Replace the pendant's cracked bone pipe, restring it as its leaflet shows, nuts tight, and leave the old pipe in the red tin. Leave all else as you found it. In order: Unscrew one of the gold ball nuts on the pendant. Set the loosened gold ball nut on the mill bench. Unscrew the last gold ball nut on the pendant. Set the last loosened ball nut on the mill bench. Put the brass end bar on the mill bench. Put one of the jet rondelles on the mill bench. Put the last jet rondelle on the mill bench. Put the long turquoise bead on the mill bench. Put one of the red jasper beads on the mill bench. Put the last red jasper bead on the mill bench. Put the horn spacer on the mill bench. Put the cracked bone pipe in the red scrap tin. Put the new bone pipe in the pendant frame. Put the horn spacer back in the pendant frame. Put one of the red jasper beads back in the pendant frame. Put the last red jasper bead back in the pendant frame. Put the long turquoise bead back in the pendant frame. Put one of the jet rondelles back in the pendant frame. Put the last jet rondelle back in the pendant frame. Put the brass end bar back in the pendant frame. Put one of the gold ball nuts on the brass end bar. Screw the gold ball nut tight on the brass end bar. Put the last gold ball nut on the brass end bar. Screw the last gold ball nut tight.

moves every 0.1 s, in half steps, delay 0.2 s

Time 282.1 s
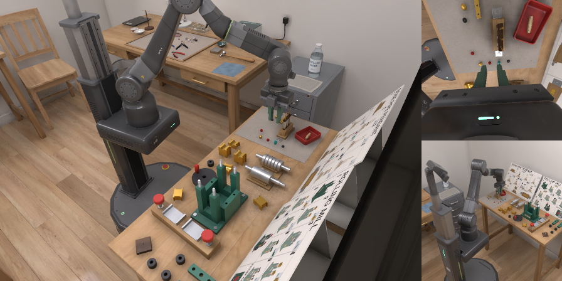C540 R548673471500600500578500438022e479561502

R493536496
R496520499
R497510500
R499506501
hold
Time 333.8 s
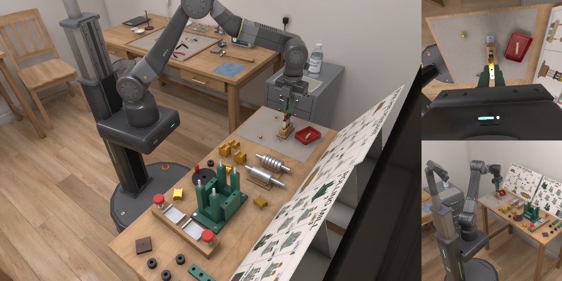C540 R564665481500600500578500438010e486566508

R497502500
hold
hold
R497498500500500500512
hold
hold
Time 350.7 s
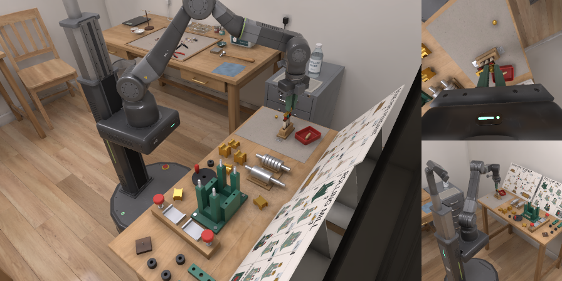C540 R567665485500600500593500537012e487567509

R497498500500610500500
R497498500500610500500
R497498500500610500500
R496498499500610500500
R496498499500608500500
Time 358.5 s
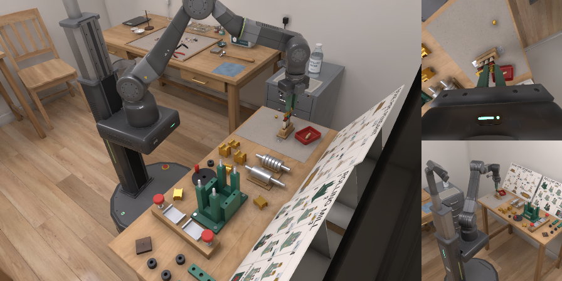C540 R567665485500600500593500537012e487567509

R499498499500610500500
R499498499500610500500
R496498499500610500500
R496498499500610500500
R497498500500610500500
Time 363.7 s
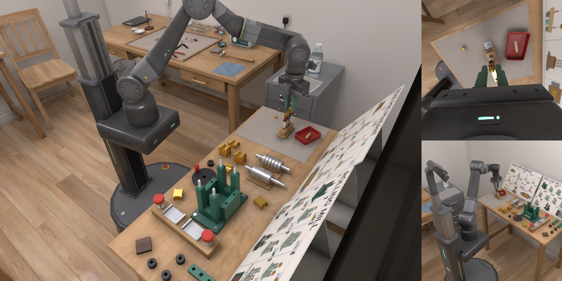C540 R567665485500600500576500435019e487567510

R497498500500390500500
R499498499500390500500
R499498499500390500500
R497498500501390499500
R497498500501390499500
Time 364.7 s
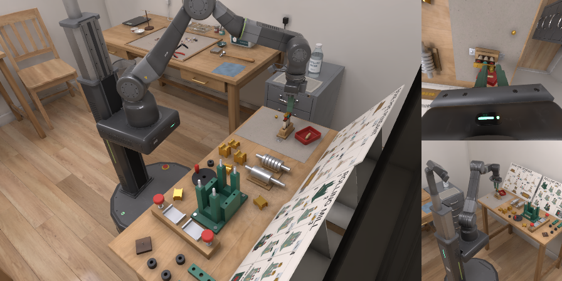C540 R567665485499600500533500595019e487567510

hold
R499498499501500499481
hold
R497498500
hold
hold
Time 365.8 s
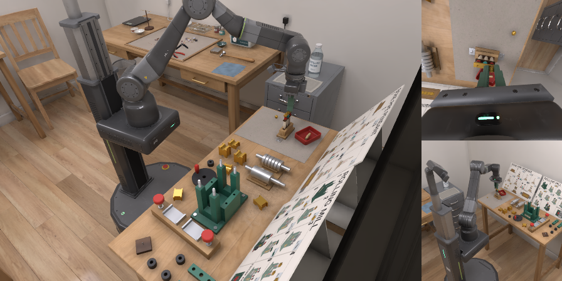C540 R567665485500600500546500589012e487567509

R499498499500608500500
R497498500500610500500
R497498500500610500500
R497498500500610500500
R497498500501610501500
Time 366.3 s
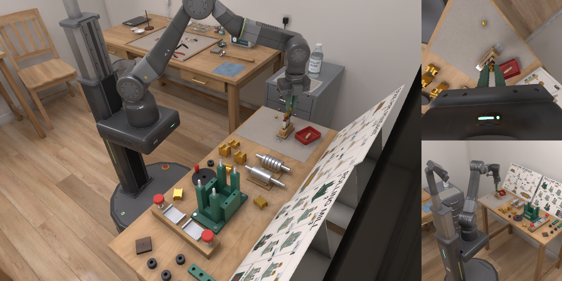C540 R567665485501600500600499496012e486567510

R497498500501610501500
R497498500500610500500
R497498500500610500500
R497498500500610500500
R497498500501610501500
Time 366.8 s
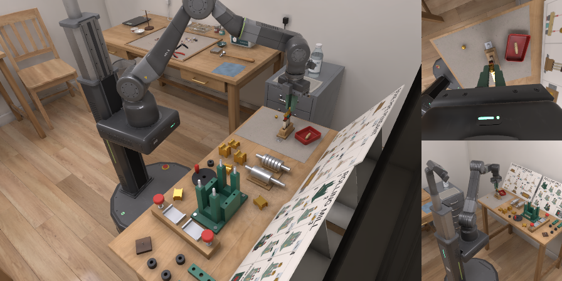C540 R567665485501600500547499412012e486567510

R496498499501610501500
R499498499500610500500
R499498499500610500500
R497498500500610500500
R497498500500610500500
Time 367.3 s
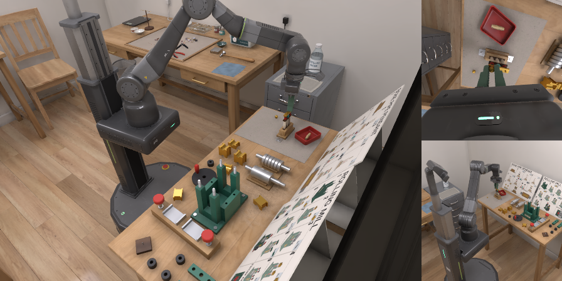C540 R567665485500600500447500415012e487567510

R497498500500610500500
R497498500500610500500
R497498500500610500500
R496498499500610500500
R496498499500610500500
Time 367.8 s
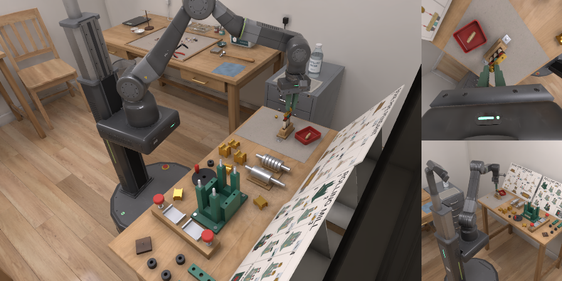C540 R567665485500600500400500494012e487567510

R497498500500610500500
R499498499500610500500
R499498499500608500500
R497498500500608500500
R497498500500586500500
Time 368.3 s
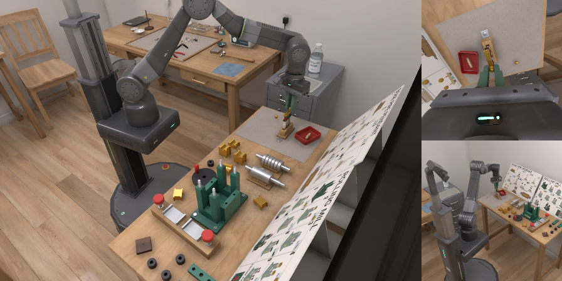C540 R567665485500600500453500588012e487567509

R497498500500542500500
hold
hold
R497498500500500500510
R497498500500500500508
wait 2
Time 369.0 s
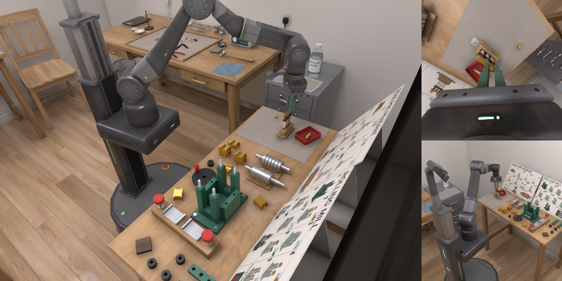C540 R567665485500600500491500600012e487567509

hold
hold
R499498499500492500500
R499498499500452500500
R499498499500412500500
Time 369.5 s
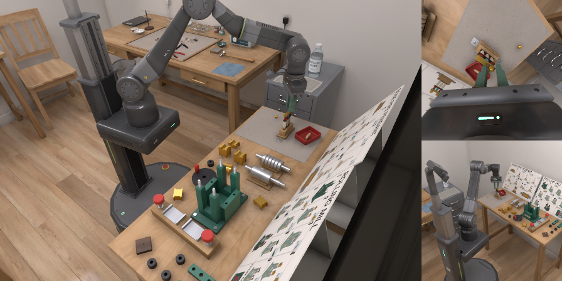C540 R567665485500600500490500599020e487567509

R497498500500394500500
R497498500500390500500
R497498500500390500500
R497498500500390500500
R499498499501390499500
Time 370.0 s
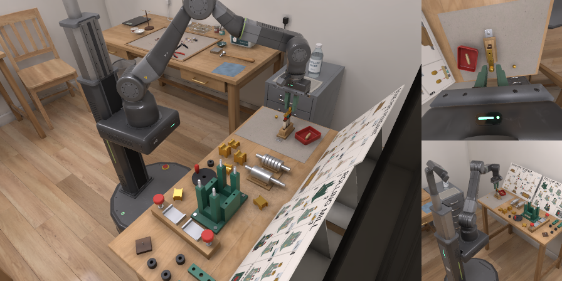C540 R567665485500600500418500557020e487567510

R499498499501390499500
R497498500500390500500
R497498500500390500500
R497498500500390500500
R499498499500392500500
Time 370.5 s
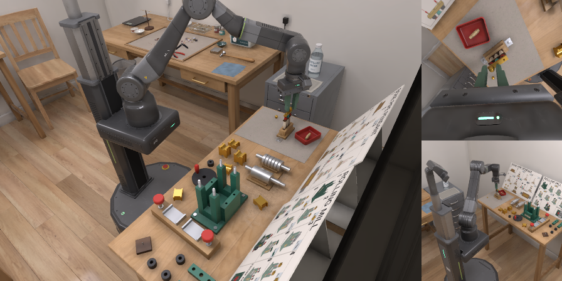C540 R567665485500600500410500457020e487567510

R497498500500392500500
R497500500500390500500
R497498500500390500500
R499498499500390500500
R499498499500390500500
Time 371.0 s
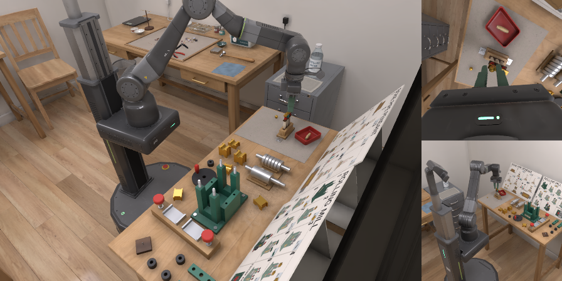C540 R567665485500600500492500400020e487567510

R497498500500390500500
R497498500500390500500
R497498500500390500500
R499498499500390500500
R499498499501390499500
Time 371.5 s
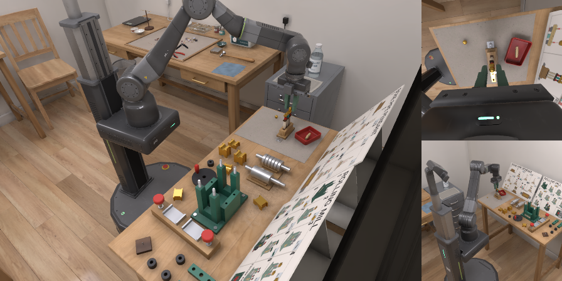C540 R567665485500600500588500452020e487567510

R497498500501390499500
R497498500500390500500
R497498500500390500500
R497498500500390500500
R499498499500390500500
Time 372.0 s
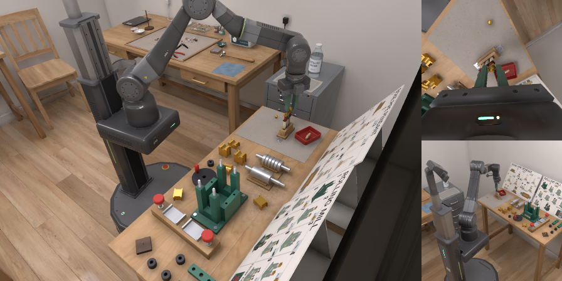C540 R567665485500600500590500543020e487567509

R499498499501398499500
R497498500501438499500
R497498500500478500500
hold
hold
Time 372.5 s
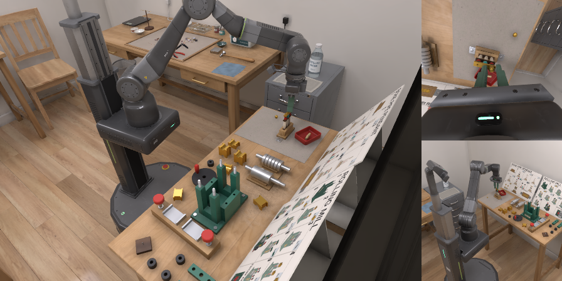C540 R567665485500600500532500595020e487567509

R496498499500502500481
hold
R499498499
hold
hold
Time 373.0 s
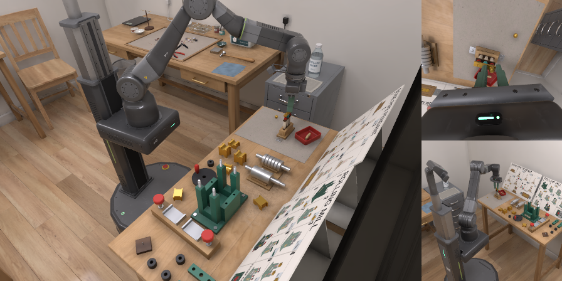C540 R567665485499600500532500595020e487567509

R497498500
R497498500500508497500
R497498500499546499500
R497498500500588500500
R497498500500606500500
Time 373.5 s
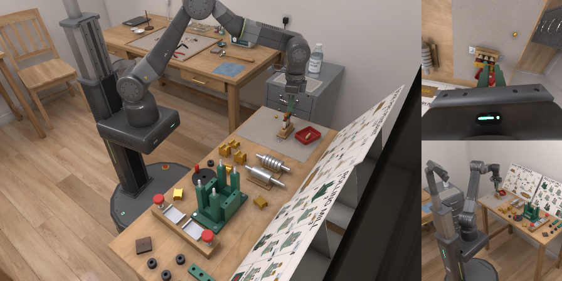C540 R567665485500600500539500592012e487567509

R497498500500608500500
R497498500500610500500
R499498499500610500500
R499498499500610500500
R497498500500610500500
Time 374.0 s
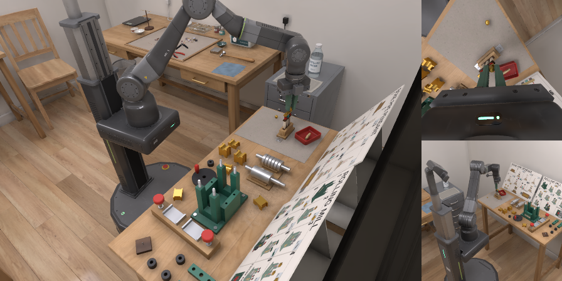C540 R567665485500600500599500517012e487567510

R497498500500610500500
R497498500500610500500
R497498500500610500500
R497498500500610500500
R497498500501610501500
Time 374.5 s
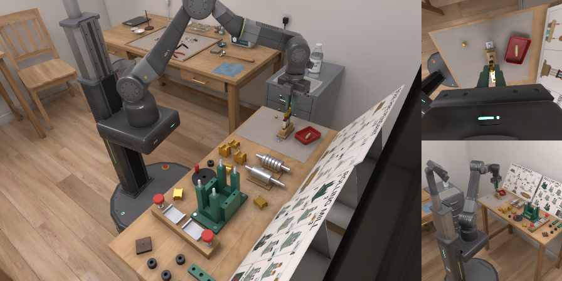C540 R567665485500600500564499423012e487567510

R497498500501610501500
R497498497500610500500
R499498499499610499500
R499498499499610499500
R497498500500610500500
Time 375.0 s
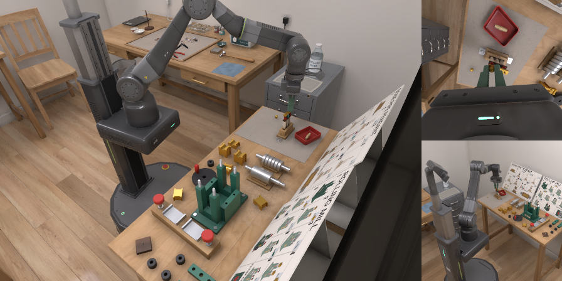C540 R567665485500600500466500406012e487567510

R497498500501610499500
R497498500501612499500
R497498500500612500500
R497498500500610500500
R497498500500610500500
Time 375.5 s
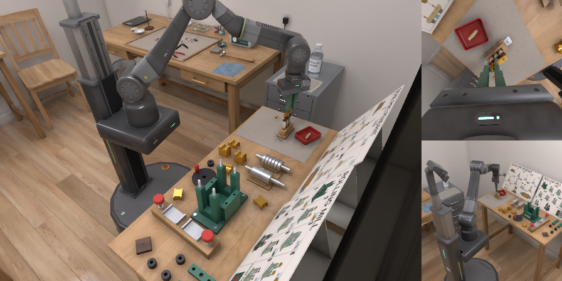C540 R567665485500600500402500483012e487567510

R499498499500612500500
R499498499500612500500
R497498500499610499500
R497498500499610499500
R497498500500602500500
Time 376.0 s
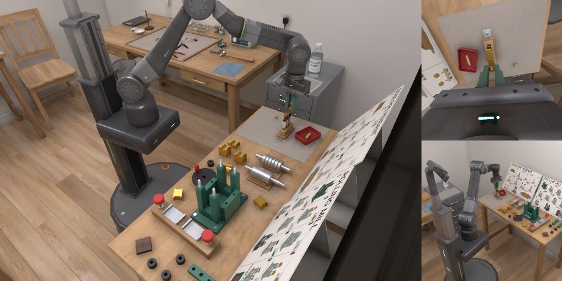C540 R567665485500600500444500583012e487567510

R499498499500564500500
R499498499500524500500
R497498500
hold
R497498500500500500510
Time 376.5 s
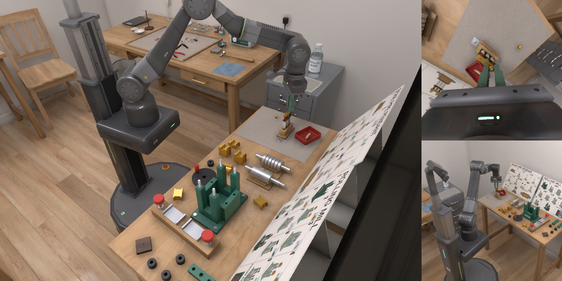C540 R567665485500600500490500600012e487567509

hold
hold
hold
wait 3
R497492500
R497486500
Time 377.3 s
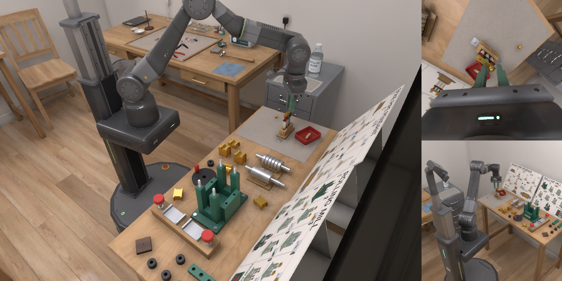C540 R567665485500600500490500600022e487567510

R497480500
R496474502500498500500
R494472516500484500500
R490476529500464500500
R490486523500434500500
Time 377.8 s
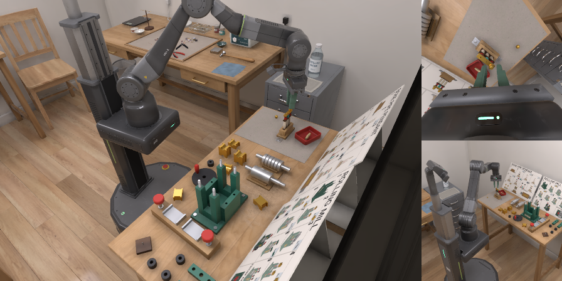C540 R567660486500600500485500599022e485565510

R493496507500408500500
R497500500500398500500
R499498499500396500500
R499498499500394500500
R497498500501394501500
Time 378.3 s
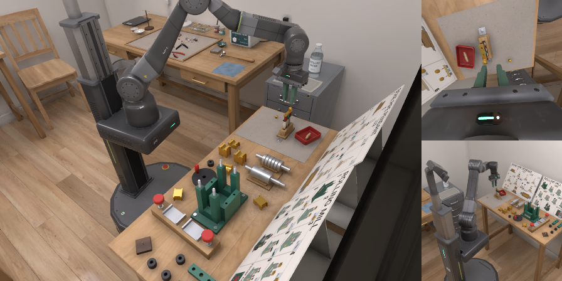C540 R566658489500600499417500556022e483563512

R497498500501394501500
R499498499501394499500
R499498499501394499500
R497498500500394500500
R497498500500394500500
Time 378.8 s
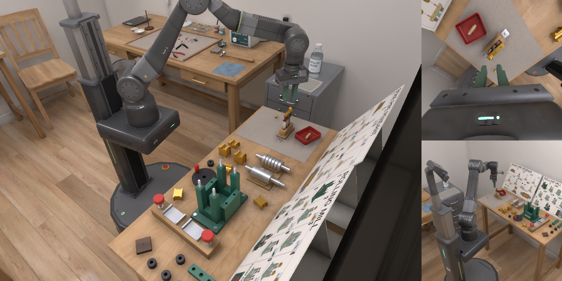C540 R566658489500600500405500469022e483563512

R497498500500394500500
R499498499500396500500
R497498500500396500500
R497498500500394500500
R496500504500398500500
